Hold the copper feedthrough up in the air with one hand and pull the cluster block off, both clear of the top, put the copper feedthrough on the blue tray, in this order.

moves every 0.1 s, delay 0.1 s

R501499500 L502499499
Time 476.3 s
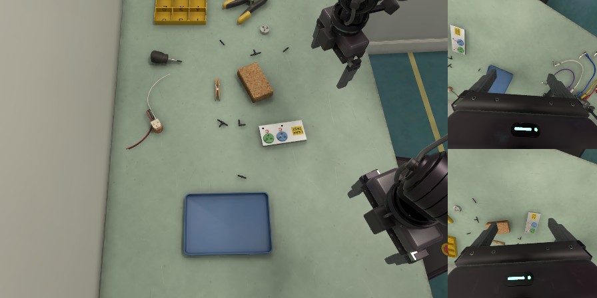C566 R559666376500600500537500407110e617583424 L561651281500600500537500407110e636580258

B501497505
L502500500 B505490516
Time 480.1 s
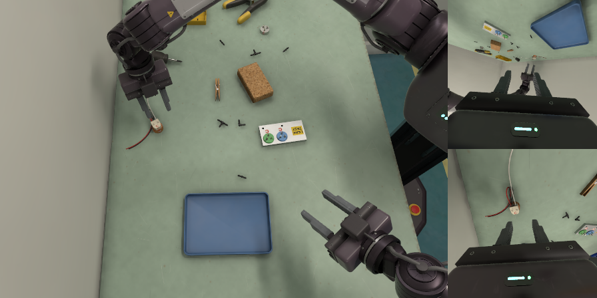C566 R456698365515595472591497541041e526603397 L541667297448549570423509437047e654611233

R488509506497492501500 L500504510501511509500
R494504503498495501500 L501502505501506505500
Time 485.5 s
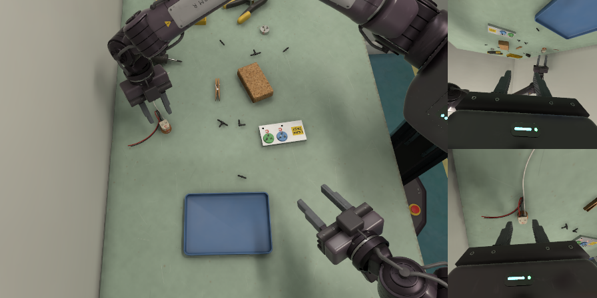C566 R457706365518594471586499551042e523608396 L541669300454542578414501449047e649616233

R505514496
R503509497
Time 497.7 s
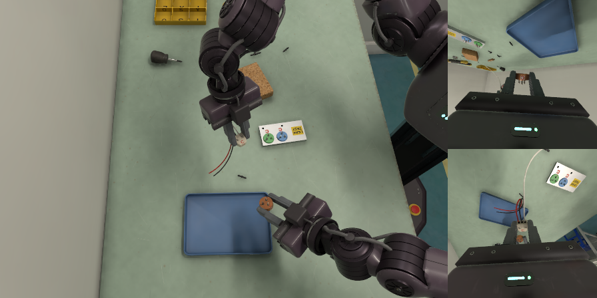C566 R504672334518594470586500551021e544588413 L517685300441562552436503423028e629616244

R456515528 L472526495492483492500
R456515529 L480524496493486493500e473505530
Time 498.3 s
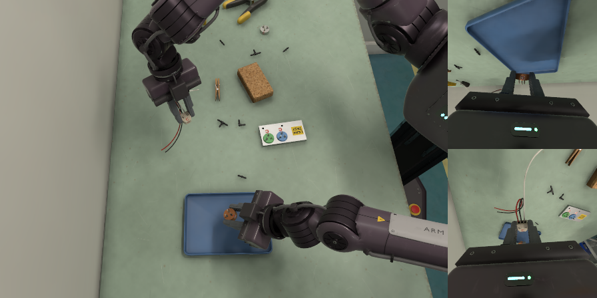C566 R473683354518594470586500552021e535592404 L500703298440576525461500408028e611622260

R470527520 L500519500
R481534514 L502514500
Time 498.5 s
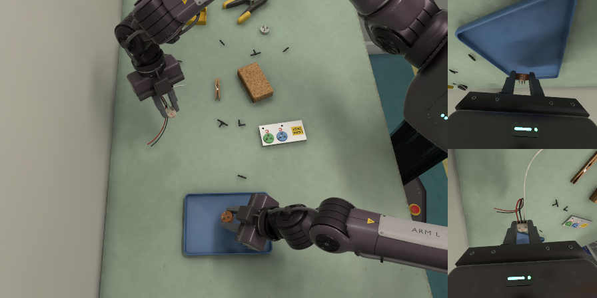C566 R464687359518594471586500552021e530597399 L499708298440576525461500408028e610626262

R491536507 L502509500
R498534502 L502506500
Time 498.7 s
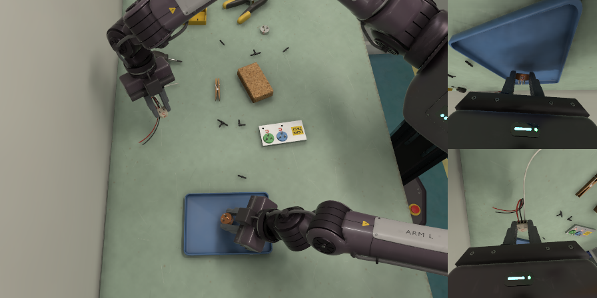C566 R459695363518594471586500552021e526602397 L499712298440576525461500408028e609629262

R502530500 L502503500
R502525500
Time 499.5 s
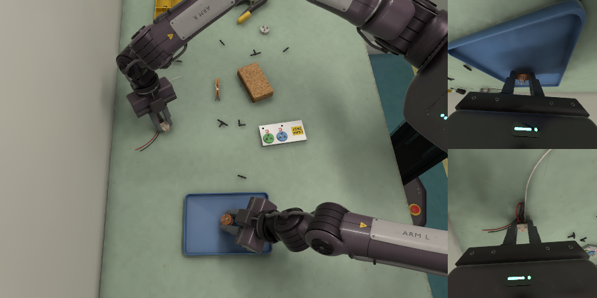C566 R458715363517594471586500551021e521613397 L499714298440576525461500408028e609630262

hold
hold
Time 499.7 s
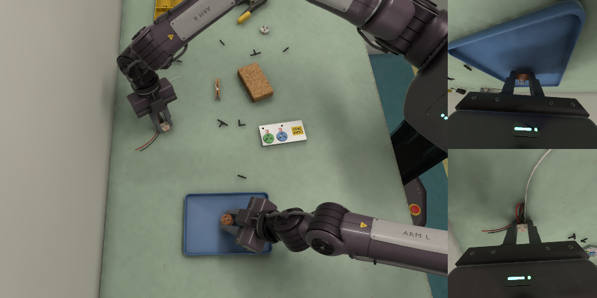C566 R458715363517594470586500551021e521613397 L499714298440576525461500408028e609630262

hold
R502499500500500500521 L501499500500500500515
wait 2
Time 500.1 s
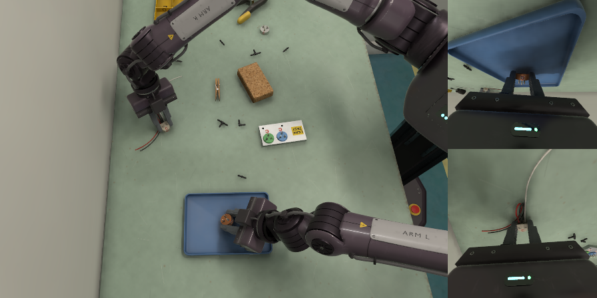C566 R458715363517594470586500551021e521613397 L499714298440576525461500408028e609630262

hold
hold
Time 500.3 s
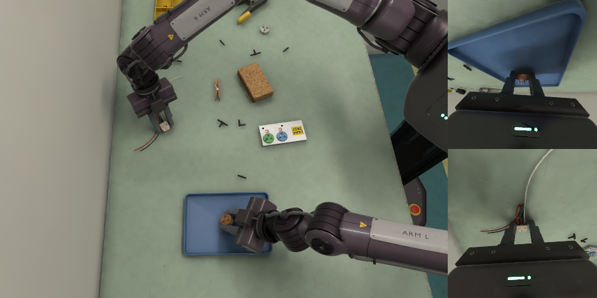C566 R458715363517594470586500551035e521613397 L499714298440576525461500408029e609630262

hold
hold
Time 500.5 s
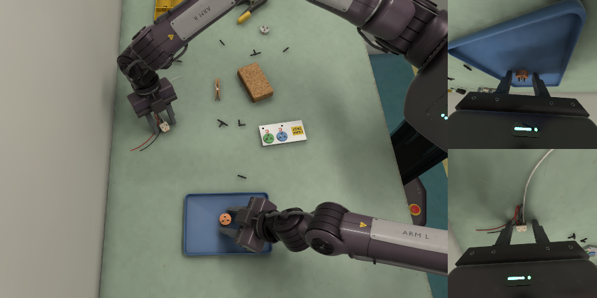C566 R458715363517594470586500551042e521613397 L499714298440576525461500408043e609630262

hold
R501494502 L504494499e500495501
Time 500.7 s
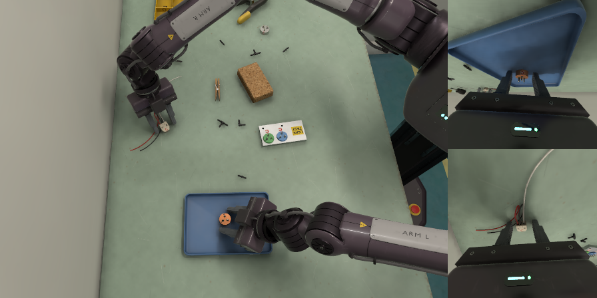C566 R458715363517594470586500551042e521613397 L499714298440576525461500408043e609630262

R499486504 L508486498e504489496
R500476507 L512477496e508483492
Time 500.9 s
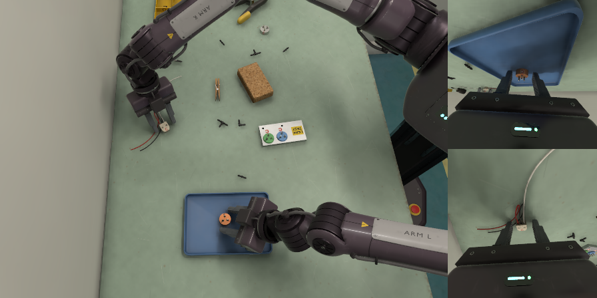C566 R458714364517594470586500551042e522613397 L500712298440576525461500408043e609629262

R502468509 L515470495
R506466511 L517466494
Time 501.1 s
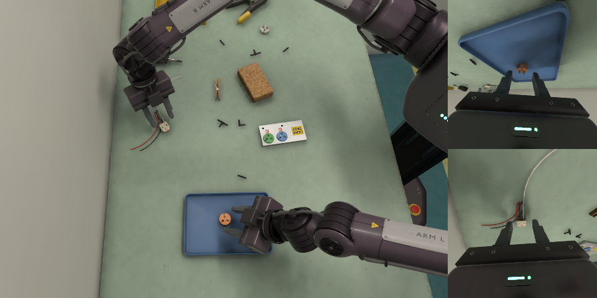C566 R457708366517594470586500551042e523610397 L502707296440576525461500408043e611625260

R510467511 L517466494
R513470510 L516468495
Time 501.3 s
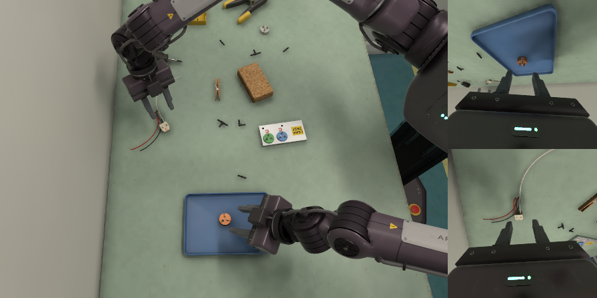C566 R459701368517594470586501551042e525606399 L506699295440576525461500408043e615619256

R514473509 L514472495e513482494
R514477508 L512475495e511484496
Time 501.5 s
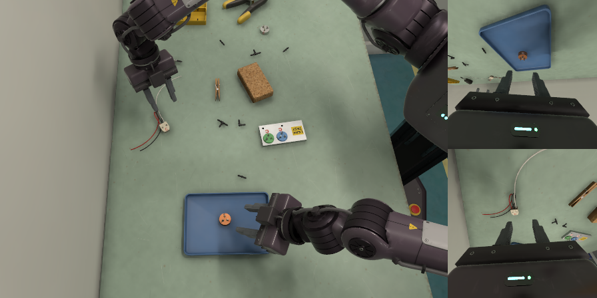C566 R461694370517594470586501551042e528602402 L509692294440576525461500408043e619615253

R513480507 L511478496e509487497
R510486505 L508485497
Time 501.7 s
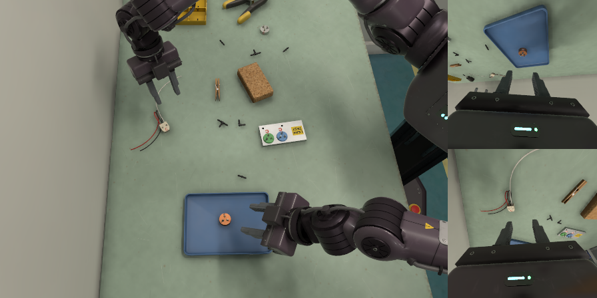C566 R464690372517594470586501551042e531598404 L511687293440576525461500408043e622611252

R505493502 L504493499
hold
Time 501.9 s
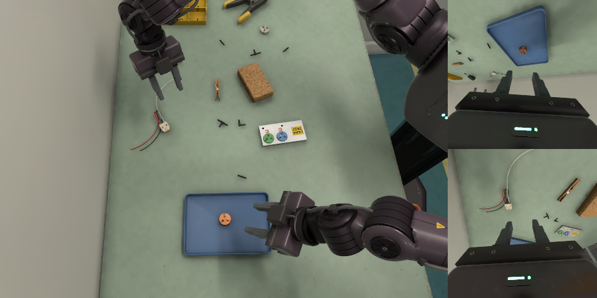C566 R466687373517594470586501551042e533596405 L513684292440576525461500408043e624609251

hold
hold
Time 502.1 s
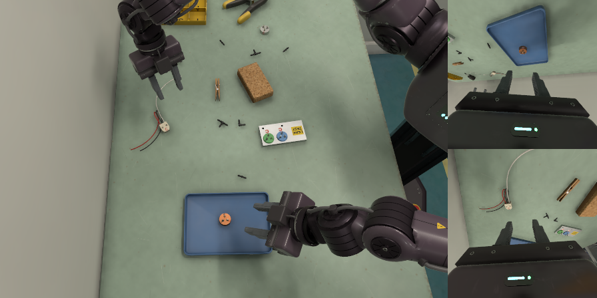C566 R465687373517594470586500551042e533596405 L513684292440576525461500408043e624608251

hold
hold
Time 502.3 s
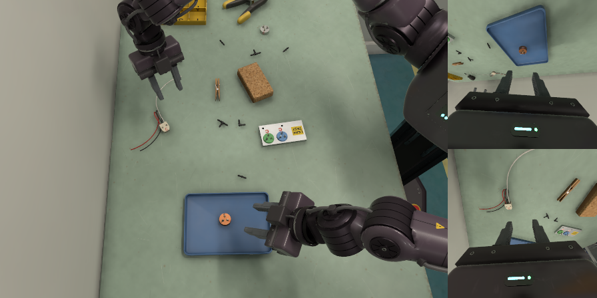C566 R465687373517594470586500551042e533596405 L513684292440576525461500408043e624608251

hold
hold
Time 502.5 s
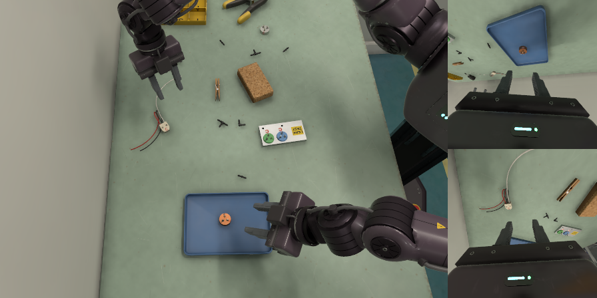C566 R466687373517594470586500551042e533596405 L513684292440576525461500408043e624608251

hold
hold
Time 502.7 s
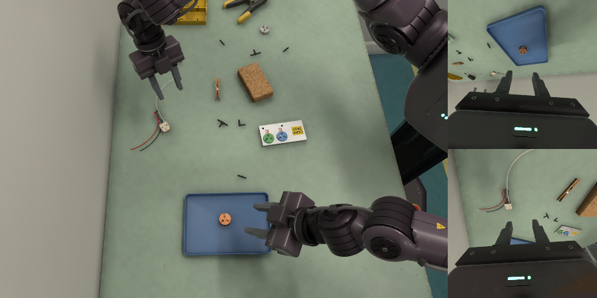C566 R465687373517594470586500551042e533596405 L513684292440576525461500408043e624608251

hold
hold
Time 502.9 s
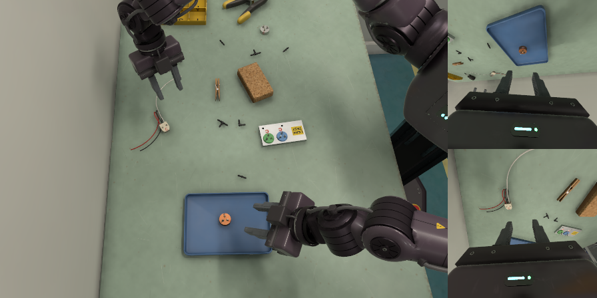C566 R465687373517594470586500551042e533596405 L513684292440576525461500408043e624608251

hold
hold
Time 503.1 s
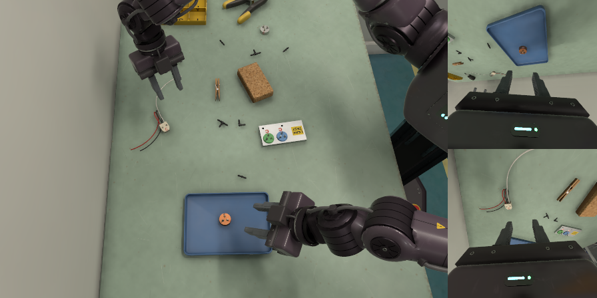C566 R465687373517594470586500551042e533596405 L513684292440576525461500408043e624608251

done
